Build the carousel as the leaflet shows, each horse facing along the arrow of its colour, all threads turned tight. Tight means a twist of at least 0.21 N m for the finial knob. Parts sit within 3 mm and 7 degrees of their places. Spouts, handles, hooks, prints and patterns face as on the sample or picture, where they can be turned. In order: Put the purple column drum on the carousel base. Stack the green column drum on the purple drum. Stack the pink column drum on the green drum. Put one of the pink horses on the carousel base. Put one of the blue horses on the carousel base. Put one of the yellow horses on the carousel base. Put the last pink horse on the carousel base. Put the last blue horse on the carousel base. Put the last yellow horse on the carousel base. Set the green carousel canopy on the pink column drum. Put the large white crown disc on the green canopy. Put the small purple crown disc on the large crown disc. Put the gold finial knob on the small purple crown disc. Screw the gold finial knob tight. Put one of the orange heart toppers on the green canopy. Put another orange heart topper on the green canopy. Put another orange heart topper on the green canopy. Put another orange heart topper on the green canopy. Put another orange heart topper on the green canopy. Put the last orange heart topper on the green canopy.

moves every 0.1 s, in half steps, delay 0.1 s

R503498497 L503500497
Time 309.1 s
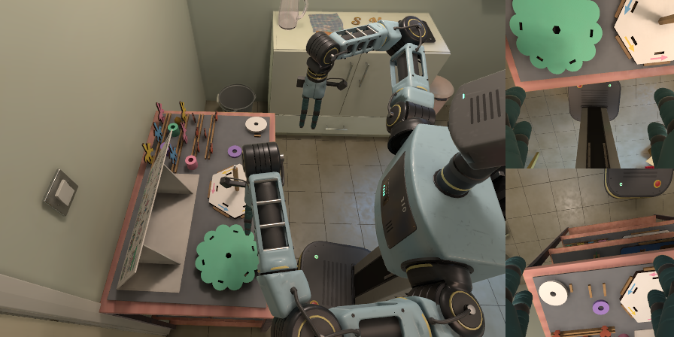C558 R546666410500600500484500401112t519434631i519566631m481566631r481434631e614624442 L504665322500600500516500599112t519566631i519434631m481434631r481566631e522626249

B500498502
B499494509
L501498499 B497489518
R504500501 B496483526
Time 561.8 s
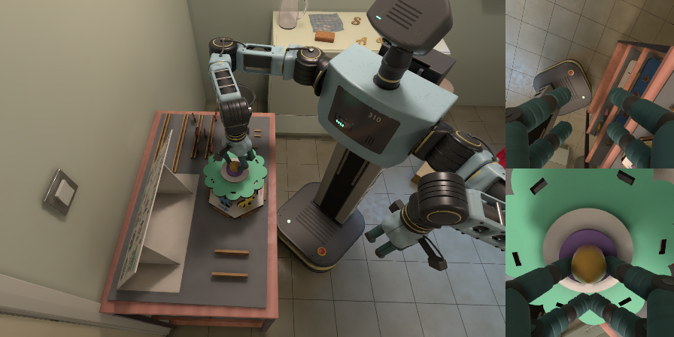C558 R488684371500600500422500563021t518481630i519518630m481505625r481494625e476641445 L576654296500600500406500466033t519525631i519475631m481475631r481525631e647627285

R506498494499554499500
R504498493499552499500
R504498493499552501500
R504498493499552501500
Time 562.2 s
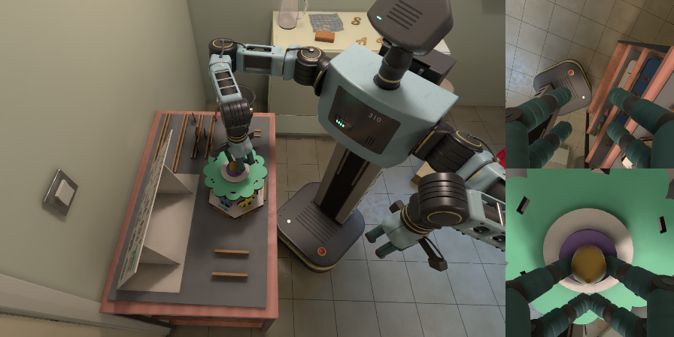C558 R489684370501600500444500583021t518481630i519518630m481505625r481494625e476641444 L576654296500600500406500466033t519525631i519475631m481475631r481525631e647627285

R503498492500552500500
R503498492500552500500
R503496492500554500500
R500498492499554501500
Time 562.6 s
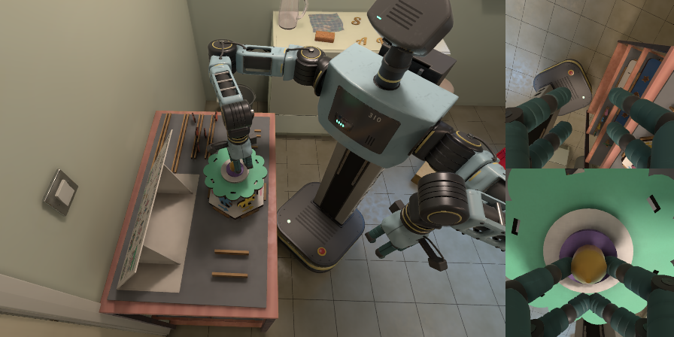C558 R490684368500600500470500596021t518481630i519518630m481505625r481494625e476641443 L576654296500600500406500466033t519525631i519475631m481475631r481525631e647627285

R500498492499554501500e500490492
R500498492499552501500
R499496493500552500500t501521490i499467480
R497496491499552499500
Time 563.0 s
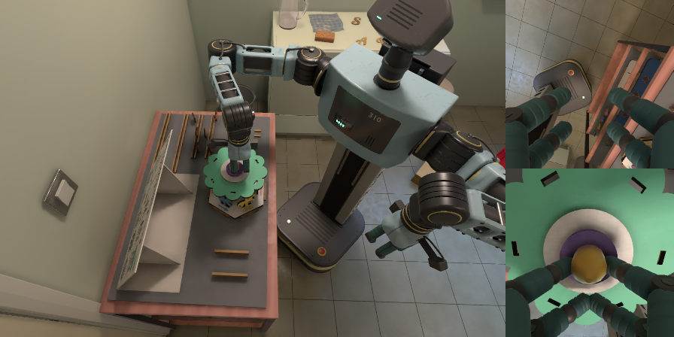C558 R490684367500600500500500600021t518481630i519518630m481505625r481494625e476640442 L576654296500600500406500466033t519525631i519475631m481475631r481525631e647627285

R497496491499552499500
R497498491499554501500
R497498491499554501500
R496498493499554501500
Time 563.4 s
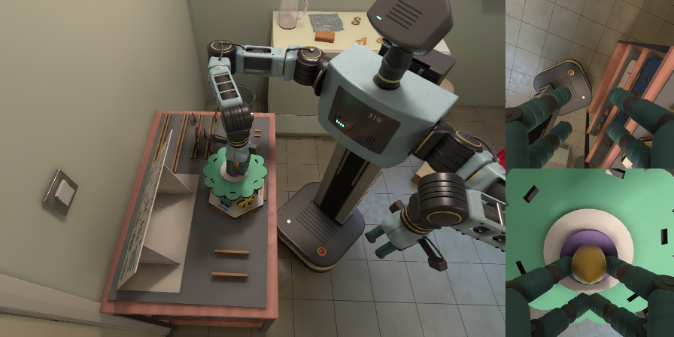C558 R490684366501600500529500596021t519481629i519518630m481505625r481494625e475640440 L576654296500600500406500466033t519525631i519475631m481475631r481525631e647627285

R496496493499552501500
R496496493500552500500
R494496494500552500500
R494496494500554500500
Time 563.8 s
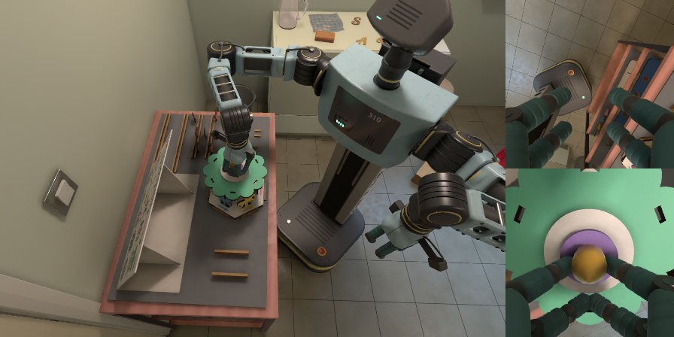C558 R489684364501600500556500583021t519481629i519518630m481505625r481494625e475640439 L576654296500600500406500466033t519525631i519475631m481475631r481525631e647627285

R494496494499554501500
R493496496500554503500
R493496496500552503500
R493496496500552500500
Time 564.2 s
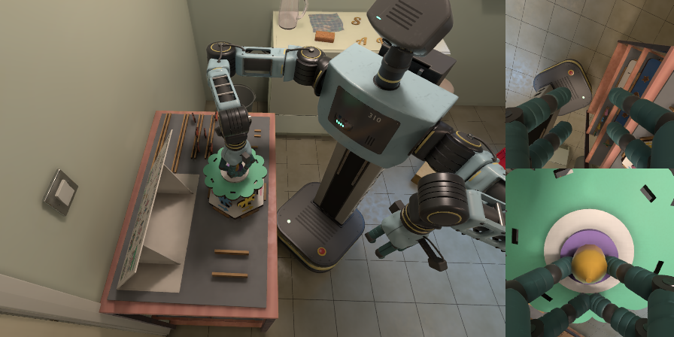C558 R488684363501600500578500563021t519481629i519518630m481505625r481494625e475640438 L576654296500600500406500466033t519525631i519475631m481475631r481525631e647627285

R493496496500554500500
R493496499499552501500
R494496500500542503500
R497496500500532503500
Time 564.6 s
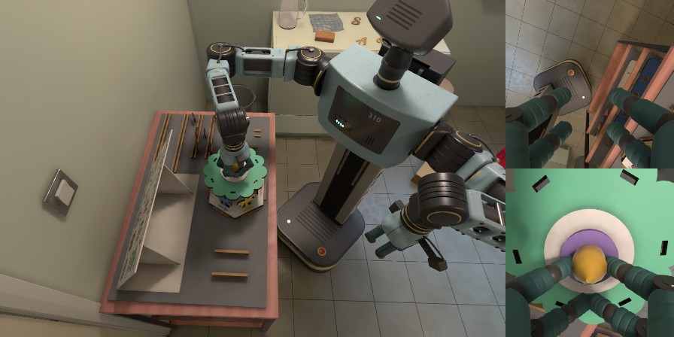C558 R487684363501600500592499538021t518481629i519518630m481505625r481494625e475640438 L576654296500600500406500466033t519525631i519475631m481475631r481525631e647627285

R497496500500524500500
R497496500500520500500
R497496500500520500500
R497496500500520503500
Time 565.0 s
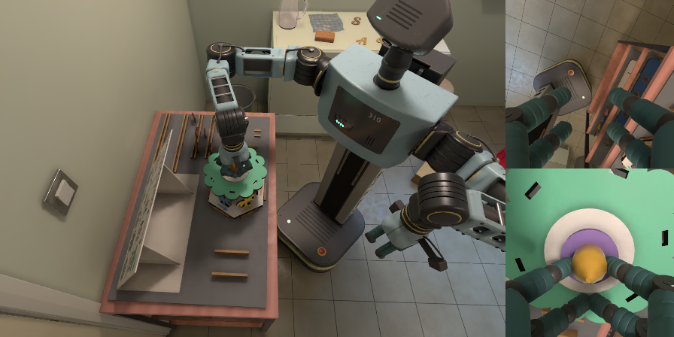C558 R487684362501600500597499526021t518481629i519519630m481505625r481494625e475640438 L576654296500600500406500466033t519525631i519475631m481475631r481525631e647627285

R501500501500496500500
hold
R503498503t500520491i500466480
hold
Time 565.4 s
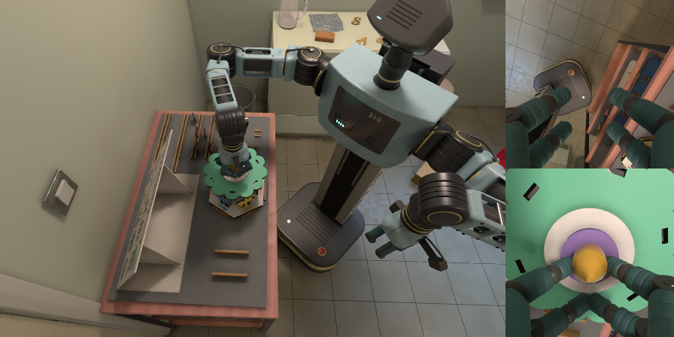C558 R487685362501600500597499525021t519481629i519519630m481505625r481494625e475640438 L576654296500600500406500466033t519525631i519475631m481475631r481525631e647627285

hold
R499498501500510500500
R497498500500520500500
R496498501499528501500
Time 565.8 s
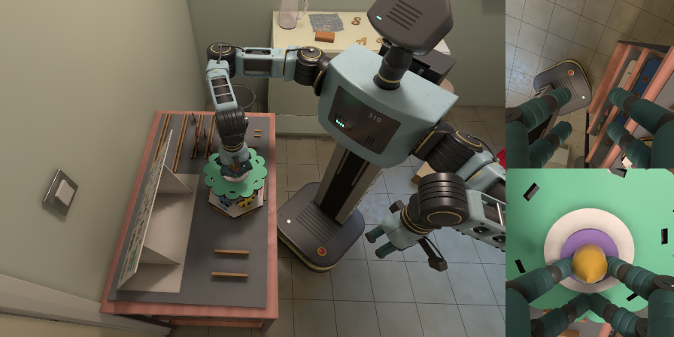C558 R487685363501600500597499523021t518481629i519519630m481505625r481494625e475641438 L576654296500600500406500466033t519525631i519475631m481475631r481525631e647627285

R494498500499530501500
R496496501499524501500
hold
hold
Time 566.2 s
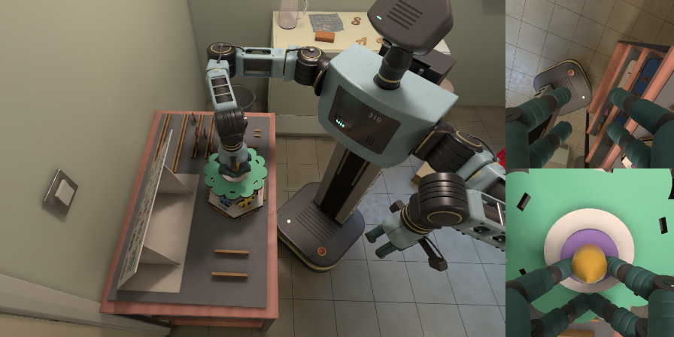C558 R486685362501600499600499509022t517481629i519519630m481505625r481494625e475641438 L576654296500600500406500466033t519525631i519475631m481475631r481525631e647627285

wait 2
Rt501515494i499473486m500487492r500513492
Rt500505499i500490497m500495498r500505498
R500494500t500499500i500501500m500501500r500499500
Rt500497500i500503500m500503500r500497500
Rt500495500i500504500m500505500r500495500
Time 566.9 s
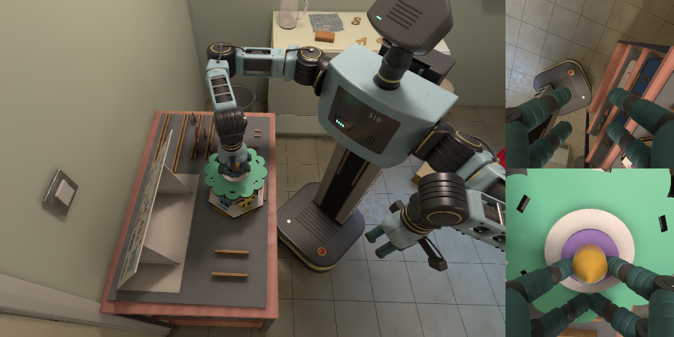C558 R486685362501600499600499508024t517480630i519521631m481506626r481493626e475641438 L576654296500600500406500466033t519525631i519475631m481475631r481525631e647627285

R501496501t501491500i500507500m500515503r500486503
Rt501493501i500507500m500517504r500484504
Rt501497501i500504500m500515504r500485504
Ri500501500m500510503r500490503
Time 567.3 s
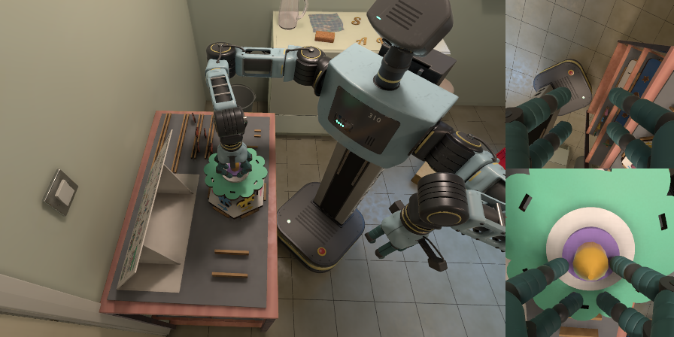C558 R486684362501600499600499507039t518472630i519527631m481517628r481483628e475640438 L576654296500600500406500466033t519525631i519475631m481475631r481525631e647627285

Rm500506502r500494502
hold
hold
R501482501t500504500i500491500m500495500r500504500
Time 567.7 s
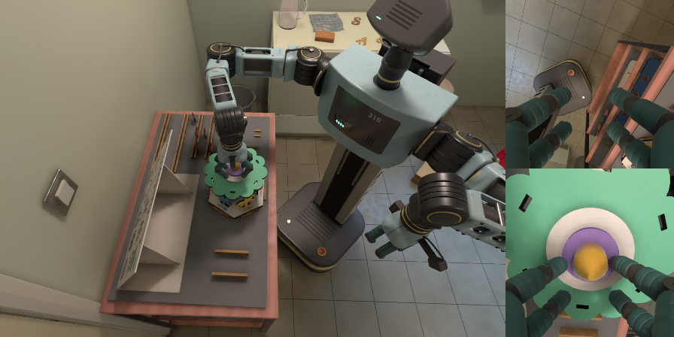C558 R486684362501600499600499507040t518472631i519528631m481527631r481473631e475640438 L576654296500600500406500466033t519525631i519475631m481475631r481525631e647627285

R500462503i500496500m500495500r500505500
R496436513t500504500i500496500m500495500
R488420525t500504500i500496500m500495500r500505500
R475430552t500504500r500504500
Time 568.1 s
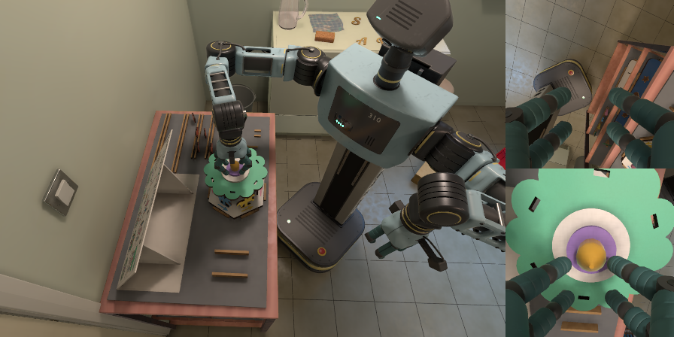C558 R485678363501600499600499507031t518477631i519523631m481522631r481477631e475639438 L576654296500600500406500466033t519525631i519475631m481475631r481525631e647627285

R461450577t501500500i500499500m500499500r500501500
R445482604503500500500t500506498i500491497m500490497r500510497
R435508622t500502500i500498500m500499500r500501500
R431532632t500505499i500492498m500491498r500509498
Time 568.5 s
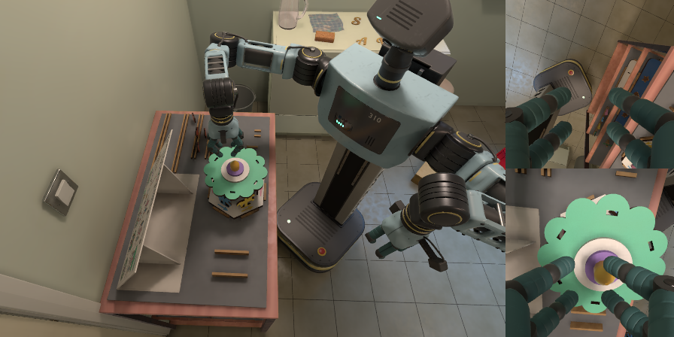C558 R479670375501600499600499507021t519481630i519518630m481517630r481483630e477637447 L576654296500600500406500466033t519525631i519475631m481475631r481525631e647627285

R428548638501498501500t500499501i500502501m500503501r500497501
R428558641i500502501r500497501
R428564643
R426566645
